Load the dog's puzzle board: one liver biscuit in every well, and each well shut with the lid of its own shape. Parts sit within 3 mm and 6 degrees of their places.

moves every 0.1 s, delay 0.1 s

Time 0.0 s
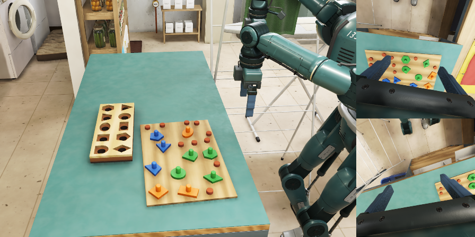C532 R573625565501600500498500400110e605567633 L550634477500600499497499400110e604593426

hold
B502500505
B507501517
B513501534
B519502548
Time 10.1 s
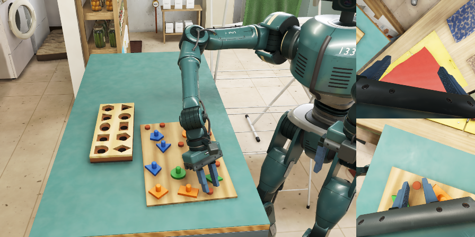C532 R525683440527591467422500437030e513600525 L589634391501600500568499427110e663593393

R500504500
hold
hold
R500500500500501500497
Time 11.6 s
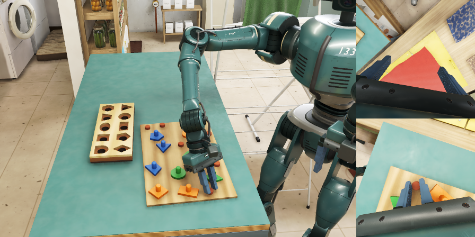C532 R525685440527591467422500437018e513601525 L589634391501600500568499427110e663593393

R499490500
R497480502
R486476507500505500500
R472479513500511500500
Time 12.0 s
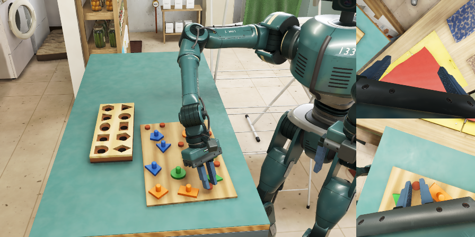C532 R524679441526591467421500438018e512598526 L589634391501600500568499427110e663593393

R460486518500516500500e495486524
R453494522500519500500
R450498524500520500500
R449500525500520500500e494506526
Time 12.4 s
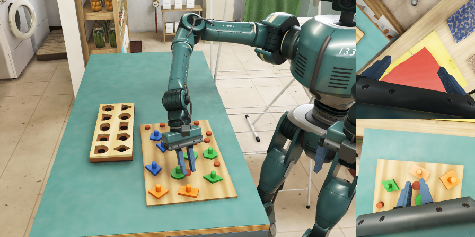C532 R506674449517591461408500460018e510593537 L589634391501600500568499427110e663593393

R448500524500521500500e495508524
R450501524500520500500e497504518
R449500525500520500500e498505517
R449500525500521500500e498508514
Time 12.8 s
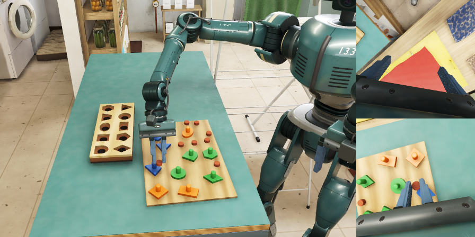C532 R483674461504590458400500490018e508595547 L589634391501600500568499427110e663593393

R449500525501521501500e499506510
R449500524500521501500
R450500525500520500500
R450500525500520500500
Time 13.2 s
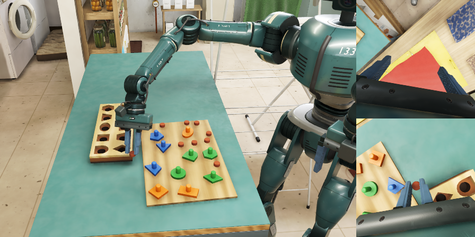C532 R461674472491591459403500523018e508598552 L589634391501600500568499427110e663593393

R453500523500519500500
R459500520500517501500
R467501517501514501500
R475500513500511500500
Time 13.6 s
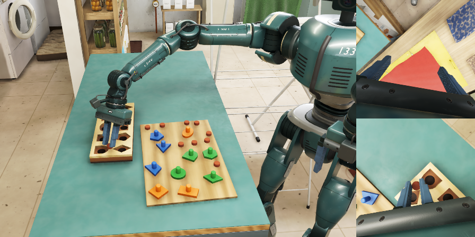C532 R441674482480591463412500548018e508602549 L589634391501600500568499427110e663593393

R483501508500507500500
R491502504500504501500
R496501501500502501500
hold
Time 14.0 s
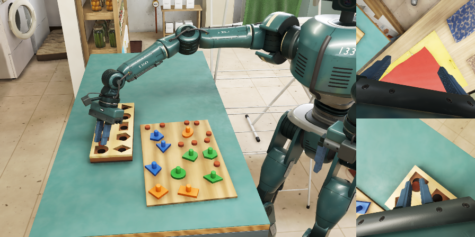C532 R435674485476590465417500556018e508605545 L589634391501600500568499427110e663593393

hold
R500505499
R499510498
R499512498500501500500
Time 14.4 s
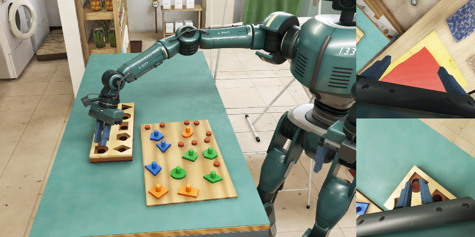C532 R434676485476590465418500557018e508606545 L589634391501600500568499427110e663593393

R500510498
R500508499
R500507500
R500506500
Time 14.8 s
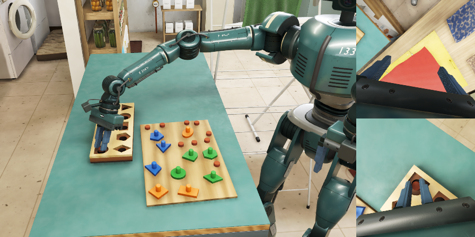C532 R434680484475591465418500557018e508609543 L589634391501600500568499427110e663593393

R500504500500500500504
R500502500
hold
hold
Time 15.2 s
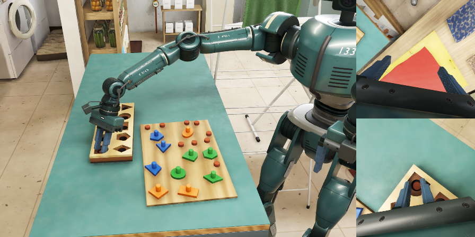C532 R434682484475590465418500557022e508610542 L589634391501600500568499427110e663593393

hold
hold
R500491500500500500497
R501483500500500500507
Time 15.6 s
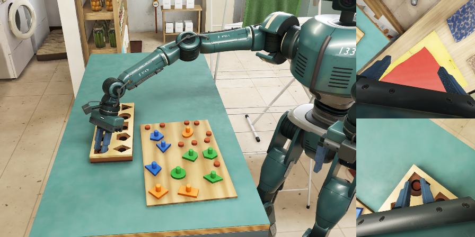C532 R434681484476591465418500557022e508610542 L589634391501600500568499427110e663593393

R510484503501504499500
R521490505502508499500
R532495508502512499500e499479534
R542498510502515498500e501486538
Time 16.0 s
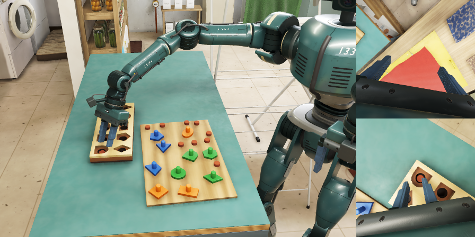C532 R441675486474591469423499564029e508602549 L589634391501600500568499427110e663593393

R550499512502517497500e502492536
R555500513502518497500e503497532
R556500513502519497500e504497526
R557500512502520496500
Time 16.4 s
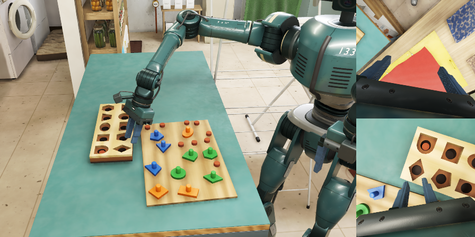C532 R463675491470593479442500581029e509598565 L589634391501600500568499427110e663593393

R557501513502519495500
R557501513502519495500
R554502513502518496500
R548504512502516496500
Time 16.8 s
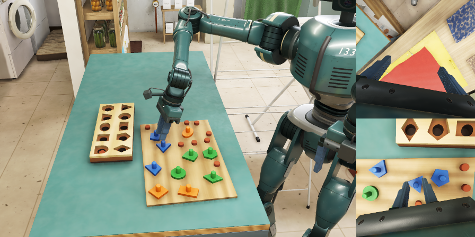C532 R488675496471595490468501595029e510596572 L589634391501600500568499427110e663593393

R536509509502513496500e499499497
R524513506501509497500
R512513503
R504511501
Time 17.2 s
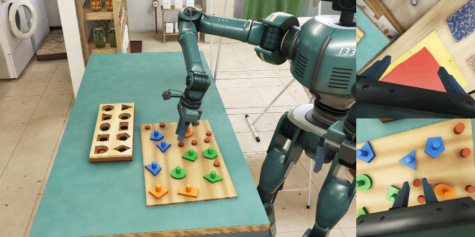C532 R502679500474596496484500599029e510597572 L589634391501600500568499427110e663593393

R501507500
hold
hold
R500505500
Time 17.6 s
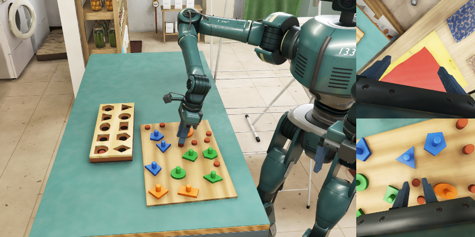C532 R503681500475597496484500599029e510598571 L589634391501600500568499427110e663593393

R500510499
R500511499
R500508500
hold
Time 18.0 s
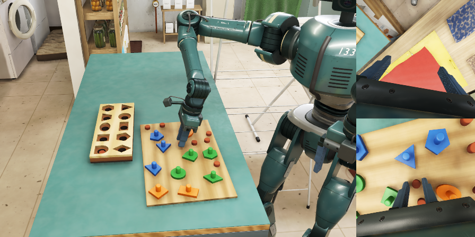C532 R503685500475597496484500599029e510599569 L589634391501600500568499427110e663593393

hold
R500500500500500500497
R500500500500500500496
hold
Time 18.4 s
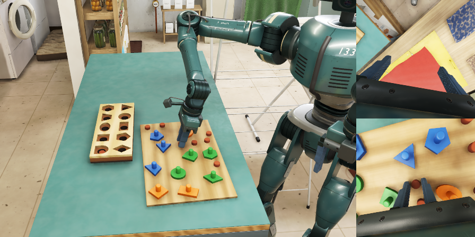C532 R503686500475597496484500599025e509599569 L589634391501600500568499427110e663593393

R500500500500500500497
hold
R500500500500500500497
hold
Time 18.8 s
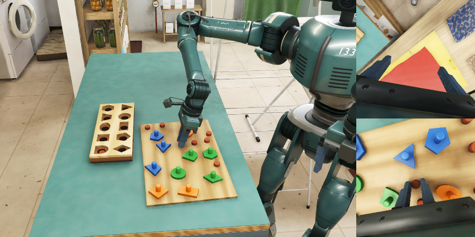C532 R503686500475597496484500599019e509599569 L589634391501600500568499427110e663593393

R500500500500500500497
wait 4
R500490500500500500496
R497480500500500500509
R486476501
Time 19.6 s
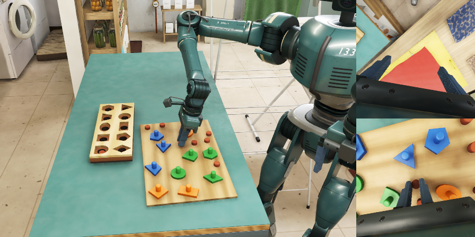C532 R503684500475597496484500599018e510599570 L589634391501600500568499427110e663593393

R474476501500501500500
R461483501
R451491501500501500500
R447497502500502500500
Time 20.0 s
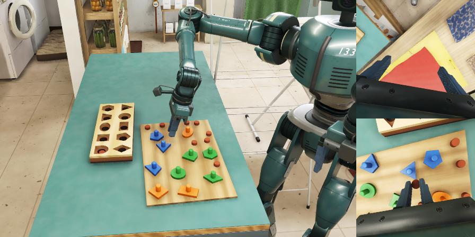C532 R492674500475597496485500599018e511597573 L589634391501600500568499427110e663593393

R448500502
R448500502500501501500
R448500502500502501500
R447500502500502500500
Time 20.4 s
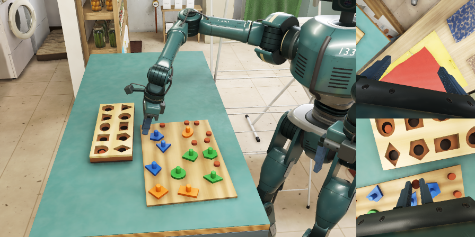C532 R468674501475597496487500599018e510598569 L589634391501600500568499427110e663593393

R448501501
R452501501500501501500
R457501501500502501500
R465503501
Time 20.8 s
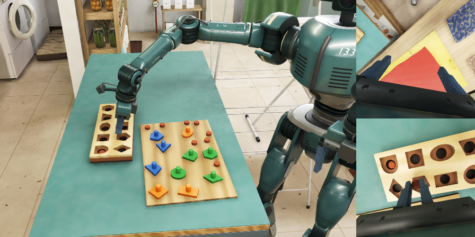C532 R445674502475597497489500599018e508602558 L589634391501600500568499427110e663593393

R473505501
R485507500
R494507500
hold
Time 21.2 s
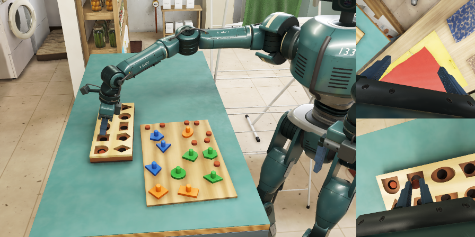C532 R433676502474597497491500600018e508607546 L589634391501600500568499427110e663593393

hold
hold
R500506500
R499511500
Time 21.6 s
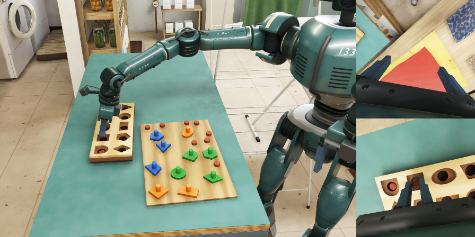C532 R433677502474596497491500600018e508608546 L589634391501600500568499427110e663593393

R499511499
R500509499
R500507500
R500505500500500500510
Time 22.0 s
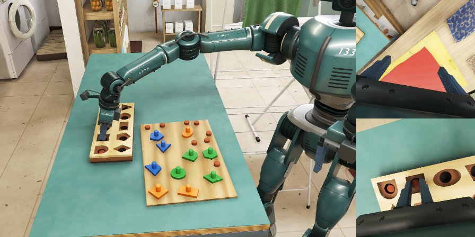C532 R433681502474596497490500600018e508610544 L589634391501600500568499427110e663593393

R500503500500500500504
hold
hold
hold
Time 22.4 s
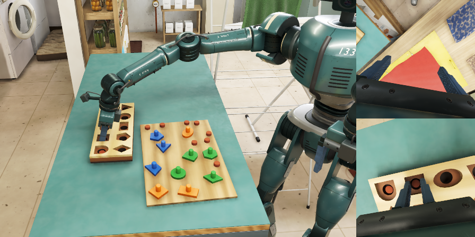C532 R433682502474596497491500600022e508611544 L589634391501600500568499427110e663593393

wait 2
R500491499500500500497
R501482500500500500507
R508483506
R518489513e498480535 Le500499500
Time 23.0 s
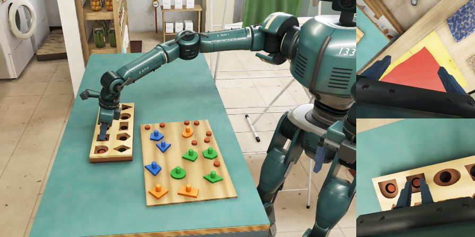C532 R433679502474596497490500600020e508609545 L589634391501600500568499427110e663593393

R528494520500499500500
R536498525500498500500
R543500528500497499500
R547500530
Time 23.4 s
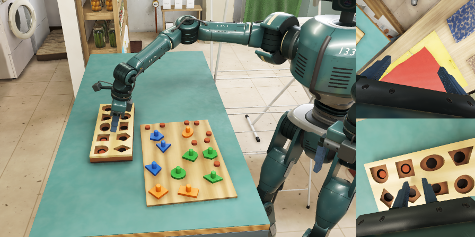C532 R445676510473596497489500599029e508601565 L589634391501600500568499427110e663593393

R545501530501498500500
R542503527501498500500
R532507521500498499500
R523512515
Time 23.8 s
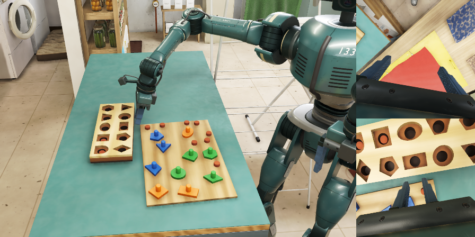C532 R465676523474596496486500599029e515601587 L589634391501600500568500427110e663593393

R512513508
R504511503
R500507501
hold
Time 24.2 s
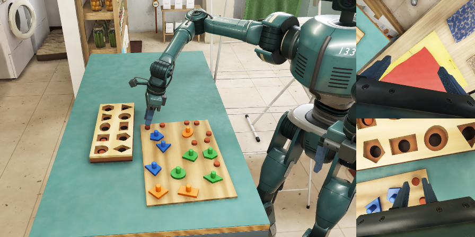C532 R471681527475597496485500599029e518603592 L589634391501600500568499427110e663593393

hold
hold
R499504498
R499509497500499500500
